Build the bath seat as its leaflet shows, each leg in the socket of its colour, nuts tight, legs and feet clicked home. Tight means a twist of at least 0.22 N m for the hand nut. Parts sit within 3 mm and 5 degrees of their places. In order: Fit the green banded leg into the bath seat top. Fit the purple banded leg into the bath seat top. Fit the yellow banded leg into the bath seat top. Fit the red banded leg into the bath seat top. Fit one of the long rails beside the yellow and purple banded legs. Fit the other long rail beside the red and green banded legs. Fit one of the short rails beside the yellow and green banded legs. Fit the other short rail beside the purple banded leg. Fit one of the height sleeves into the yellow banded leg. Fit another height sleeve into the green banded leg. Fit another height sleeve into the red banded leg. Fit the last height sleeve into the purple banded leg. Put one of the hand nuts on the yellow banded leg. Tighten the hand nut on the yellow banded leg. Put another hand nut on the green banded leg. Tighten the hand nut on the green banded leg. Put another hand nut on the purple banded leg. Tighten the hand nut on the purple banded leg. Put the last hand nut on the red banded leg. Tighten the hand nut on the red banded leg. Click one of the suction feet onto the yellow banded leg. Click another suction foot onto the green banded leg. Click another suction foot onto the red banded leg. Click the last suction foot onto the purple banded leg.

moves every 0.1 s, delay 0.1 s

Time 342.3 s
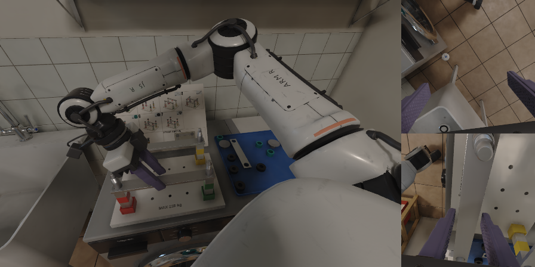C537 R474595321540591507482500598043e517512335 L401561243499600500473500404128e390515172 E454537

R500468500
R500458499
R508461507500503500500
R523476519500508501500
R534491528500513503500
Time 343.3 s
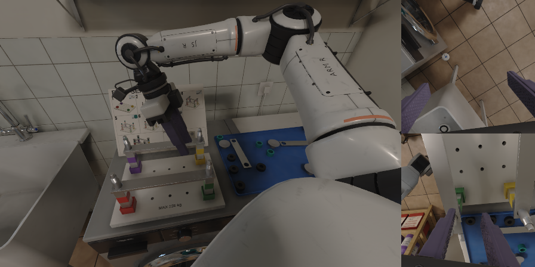C537 R495578339532595495516500599043e551509340 L401561243500600500473500404128e391515172 E454537

R526509523502518504500
R525510522502517504500
R524511522502517504500
R523511522502518504500e530512496
R523511522503518504500e527511495
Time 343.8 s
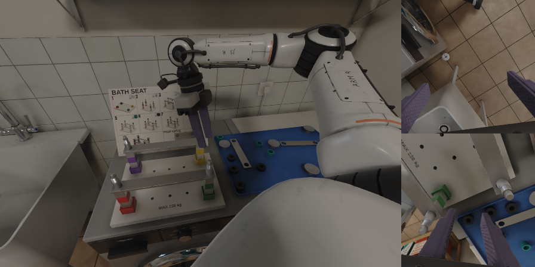C537 R509584351521597488548500587043e570517340 L401561243500600500473500404128e391515172 E454537

R523512522503517503500
R523513521503517503500
R523513522504517503500
R523514522504517503500
R523515523504518503500
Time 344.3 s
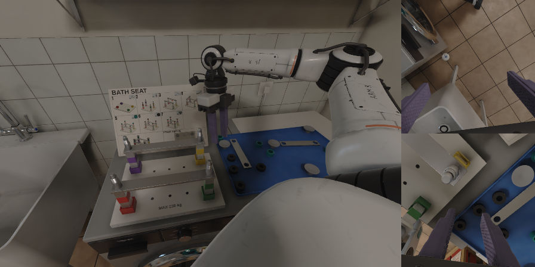C537 R522591363510599489574500567043e583526336 L401561243500600500473500404128e390515172 E454537

R525517524504518502500
R526519524505517502500
R526521525505517502500
R527523526505517502500
R527526525504516501500
